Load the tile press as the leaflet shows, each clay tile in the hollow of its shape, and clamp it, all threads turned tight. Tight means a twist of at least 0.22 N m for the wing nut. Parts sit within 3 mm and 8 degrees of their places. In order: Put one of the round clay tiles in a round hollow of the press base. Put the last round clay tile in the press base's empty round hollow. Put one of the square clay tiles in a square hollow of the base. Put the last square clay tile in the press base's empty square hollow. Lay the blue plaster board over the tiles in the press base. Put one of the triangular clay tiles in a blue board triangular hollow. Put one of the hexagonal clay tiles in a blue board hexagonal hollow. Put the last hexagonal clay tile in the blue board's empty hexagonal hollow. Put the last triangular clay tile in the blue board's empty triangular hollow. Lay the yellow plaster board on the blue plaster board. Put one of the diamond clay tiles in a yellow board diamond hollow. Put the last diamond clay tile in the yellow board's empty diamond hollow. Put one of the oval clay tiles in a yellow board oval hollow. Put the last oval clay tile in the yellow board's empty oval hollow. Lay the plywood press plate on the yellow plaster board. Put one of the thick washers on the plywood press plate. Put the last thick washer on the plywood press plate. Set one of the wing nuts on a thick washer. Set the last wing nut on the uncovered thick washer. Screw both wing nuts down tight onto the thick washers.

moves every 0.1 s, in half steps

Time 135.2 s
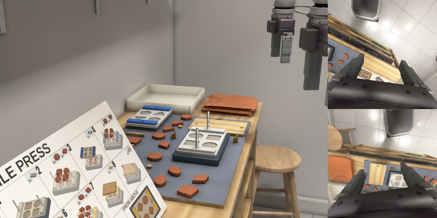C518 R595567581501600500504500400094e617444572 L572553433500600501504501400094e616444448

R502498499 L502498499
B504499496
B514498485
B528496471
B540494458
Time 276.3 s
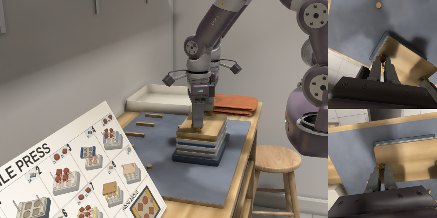C518 R537606571501600499467500406012e583497572 L525604533501600501503499600012e563497505

R502498499500526500500 L502498499500526500500
hold
hold
hold
hold
R502498499500532500500 L502498499500508500500
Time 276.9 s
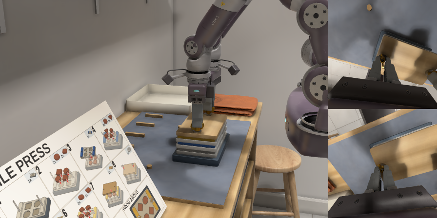C518 R537606571501600499454500411012e583497572 L525604533501600500515499599014e563497505

R502498499500566500500 L502500499500516500500
R502498499500580500500 L502500499500518500500
R502498499500568500540 L500500500500510500539
R502498499500498500500 L500500500501462502500
R502498499500424500500 L502498499501410502500
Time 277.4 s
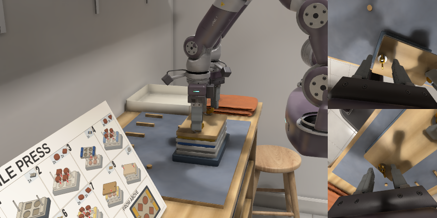C518 R537606571501600499428500430053e583497572 L524605533500600501504499600053e563497505

R502498499502386499500 L504498499500384500500
R502498499502380499500 L502498499500380500500
R500498500500380500500 L500498500500380500500
R500500500500380500500 L502498499501380502500
R502500499501380502500 L502498499501380502500
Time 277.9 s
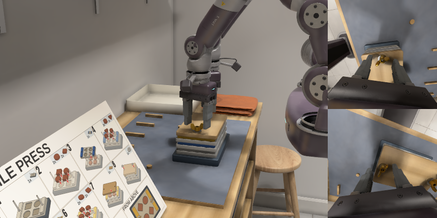C518 R537606572501600500530500405053e583497572 L524605533499600501412499548053e563497505

R502498499502378501500 L502498499500378500500
R502498499502378499500 L502498499500378500500
R502498499502380499500 L502500499500380500500
R502498499502378499500 L502500499500378500500
R502498499502378499500 L502498499500378500500
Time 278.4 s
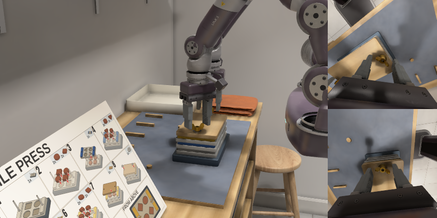C518 R537606571500600501599500486053e584497572 L525605533500600500419500442053e563497506

R502498499500380500500 L502498499501380502500
R502498499500394500462 L502498499501394502461
R502500499500470500500 L502498499500478500500
R502500499500550500500 L502498499500564500500
R502500499500590500500 L502500499500608500500
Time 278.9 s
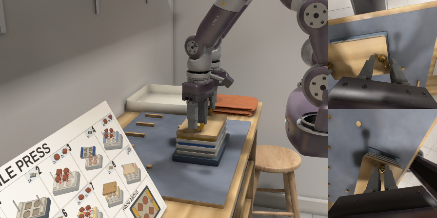C518 R537606571500600501599500515015e583497572 L524605533499600500433499426028e563497506

R502498499500598500500 L502500499500614500500
R502498499501600502500 L504500499499616498500
R502498499501600502497 L502498499499616498500
R502498499498598501509 L502498499500618500497
R502498499498598501500 L502498499500616500496
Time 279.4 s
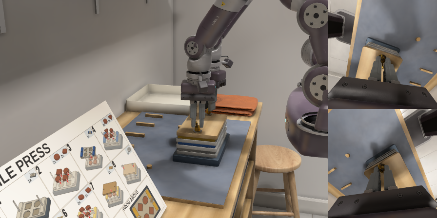C518 R537606571500600501572500431014e583497572 L525605533500600501403500523011e563497505

R502498499498598501500 L500498500500616500500
R500498500500598500500 L500498500500616500503
R500498500500598500500 L500498500501616502500
R500498500498598501500 L500498500500614500500
R500498500498598501500 L500498500500616500500
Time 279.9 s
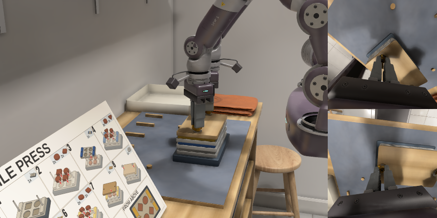C518 R537606571501600500489500401014e583497572 L525605533501600500474500596011e563497505

R500498500500582500539 L500498500500600500540
R500498500500508500500 L502498499500518500539
R502500499500426500500 L502498499501430502500
R504498499501386502500 L504498499501388502500
R504498499501380502500 L504500499500380500500
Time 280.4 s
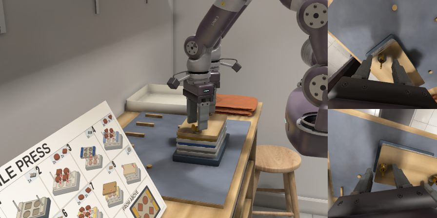C518 R537606571500600500523500403053e583497572 L525605533500600501449499586053e563497505

R502498499502378499500 L502500499500378500500
R502500499502378499500 L500498500500378500500
R502498499502380499500 L502498499501378502500
R502498499502378499500 L502498499501378502500
R502498499502380499500 L502498499500380500500
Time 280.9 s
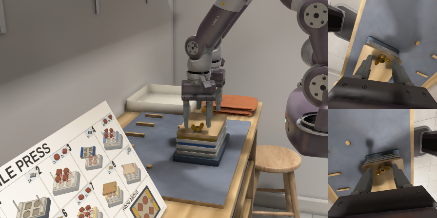C518 R537606571500600501598500480053e583497572 L524605533499600500400499490053e563497505

R502500499500378500500 L502498499500378500500
R502500499500380500500 L502500499500380500500
R502498499500380500500 L502500499500380500500
R502498499502378501500 L502498499501378502500
R502498499501396502461 L502498499501396502461
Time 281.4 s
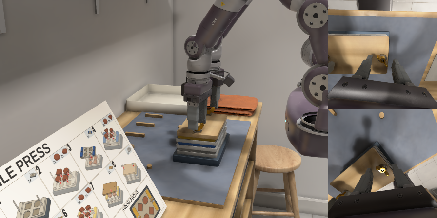C518 R537606571499600501562500579051e584497572 L524605533499600499464499407053e563497506

R502498499500478500500 L502498499502478499500
R500498500500568500500 L502498499500568500500
R502500499500614500500 L502500499500614500500
R502500499498622501500 L502500499499622498500
R502500499498624501500 L502500499499622498500
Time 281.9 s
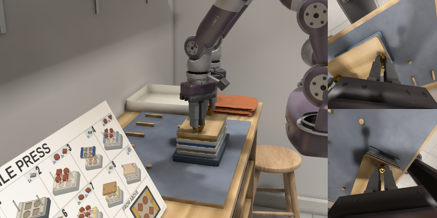C518 R537606572500600500598500521014e584497572 L524605533500600500413500451014e563497505

R502500499500622500500 L502498499500622500500
R502498499500622500500 L502498499500624500500
R502498499500620500500 L502498499500620500500
R502498499498622501500 L502498499500622500500
R501498498498622501500 L500498500500620500500
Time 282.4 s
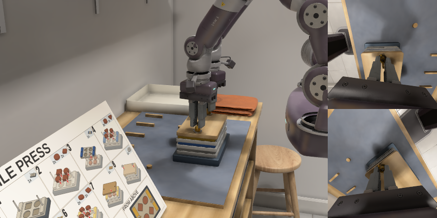C518 R537606572501600500561500421014e583497572 L525605533501600501418500558014e563497505

R499498498498622501500 L500498500500622500500
R500498500500616500500 L500498500501616502500
R500498500500588500500 L499498498501588502500
R502498499500556500500 L500498500500556500500
R502498499498544501500 L500498500500544500500
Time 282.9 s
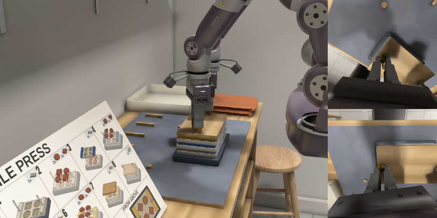C518 R537606571501600500484500401014e583497572 L525605533501600500486500599014e563497505

R502498499498540501500 L502498499500540500500
R502498499501540502500 L502498499500540500500
R502498499501536502500 L502498501500536500500
R502498499500522500500 L502498501501522502500
L502498501501508502500
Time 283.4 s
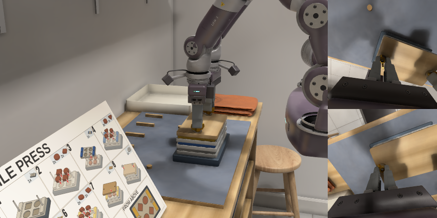C518 R537606571501600500457500410014e583497572 L525605533500600500515500599014e563497505

hold
R502498499500500500500
hold
R502498499500506500500 L502498499500500500500
R502498499500534500500 L502498499499508498500
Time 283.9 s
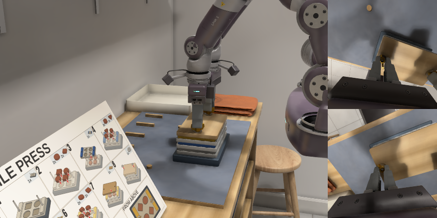C518 R537606571501600500452501412014e583497572 L525605533500600500516500599014e563497505

R502498499498564501500 L502498499501516498500
R502498499498578501500 L502498499502518499500
R502498499500568500539 L502498501500508500539
R502498499500498500500 L502498501500462500500
R502498499500422500500 L502500499500410500500
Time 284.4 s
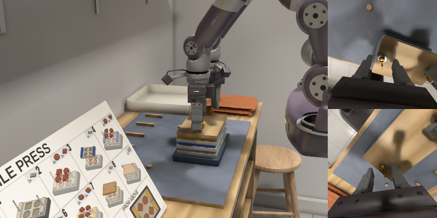C518 R537606571501600499428500431053e583497572 L525605534501600501504499600053e563497506

R502500499500384500500e494496500 L502500499500384500500
R502500499502380501500 L502498499501380502500
R500498500502378501500 L502498499501378502500
R502498499502380499500 L502498499500380500500
R502498499500380500500 L502498499500378500500
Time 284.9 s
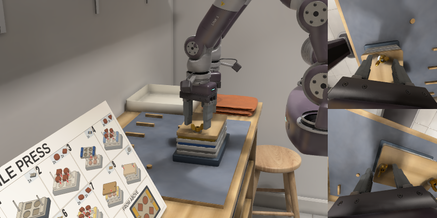C518 R537606571501600500530500405053e583496572 L525605533500600501412500548053e562496506

R502500499500378500500 L502498499501378502500
R502498499502380499500 L502498499501380502500
R502498499502380499500 L500498500500380500500
R502498499502378499500 L499500498500378500500
R500498500502380499500 L501500498501380502500
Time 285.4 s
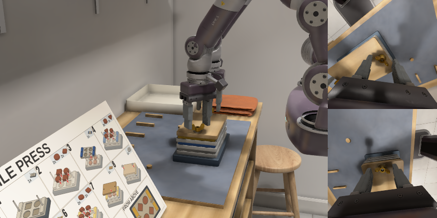C518 R537606571501600501599500486053e583496572 L524605533499600500419499442053e563496506

R500498500500380500500 L502498499501380502500
R502498499500392500461 L502496499502394499461
R502498501501456502500 L502498499502476499500
R502498499501526502500 L502500499500566500500
R502500499500560500500 L502500501500610500500
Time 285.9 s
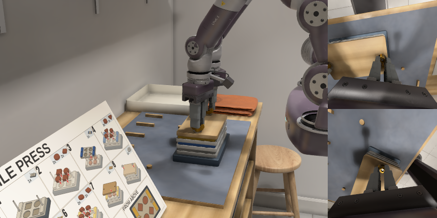C518 R537606572500600501597500526015e583496572 L524605533499600500433499426015e563496506

R502500499500568500500 L502498499500618500497
R502500499500570500497 L502498499500618500500
R501498498498568501500 L502498499498616501500
R501498498498566501500 L502498499498616501500
R502498499500562500500 L502498499500610500500
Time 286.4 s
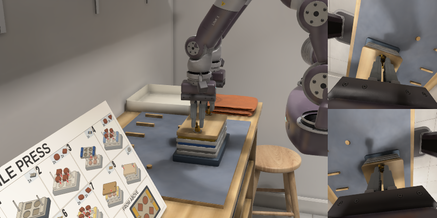C518 R537606572501600501593500464012e583496572 L525605534499600501403499525012e563496506

R500498500500540500500 L502498499500570500500
L500498500500526500503
R500498500501502502503
hold
R502498499500500500500 L501500498
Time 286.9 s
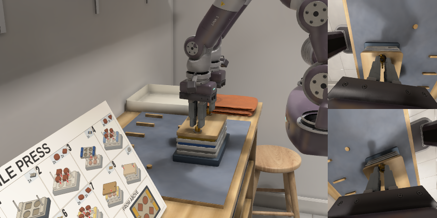C518 R537606572500600501588500453015e583496572 L524605534500600501410499544015e562496506

hold
hold
hold
R502498499500516500500 L502498499500516500500
R502498499500532500500 L502498499500532500500
R502500499500538500500 L502498499500538500500
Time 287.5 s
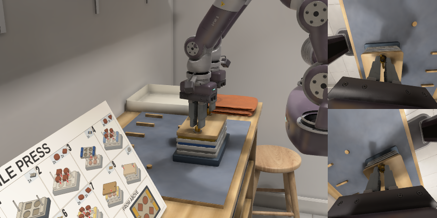C518 R537606572501600501582500443016e583496572 L525605533500600501416499554015e562496505

R499500498500540500497 L500498500500540500497
R499500498499540502508 L500498500500540500508
R499500498499540502500 L500498500501540502500
R500498500500540500500 L500498500501540502500
R500498500500538500500 L500498500500540500500
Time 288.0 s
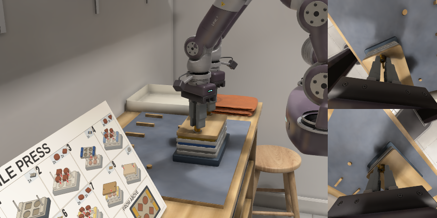C518 R537606572501600501557500418015e582497572 L525605533500600501440499580015e562496506

R500498500501530502500 L500498500500532500500
R500498500501520502500 L500498500501522502500
R500498500500516500500 L500498500501516502500
R500498500498516501500 L500498500500514500500
R500498500499516502500 L500498500498514501500
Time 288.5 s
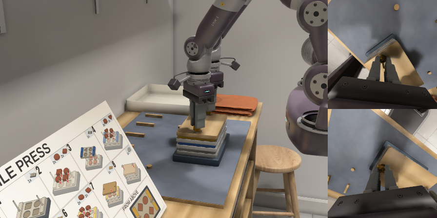C518 R537606572501600500541500409016e583497572 L525605533501600501457499590016e562497506

R500498500501514502500 L500498500501516502500
R500498500500510500500
hold
hold
R502498499500500500500 L502498499500500500500
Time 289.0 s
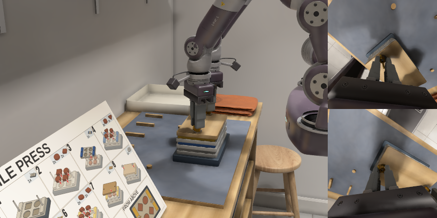C518 R537606572501600500536500407016e583497572 L525605533500600501462499592016e562496506

hold
hold
hold
hold
R502498499500502500537 L502498499500502500537
hold
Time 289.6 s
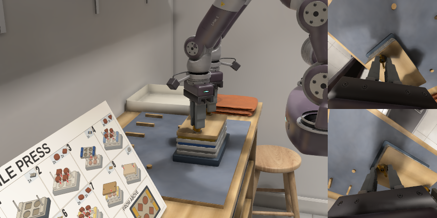C518 R537606571501600500537500407046e583496572 L525605533501600501461499592034e562496506

hold
hold
R502494499 L502494499
R502480499 L502480499
R506460507 L502460491
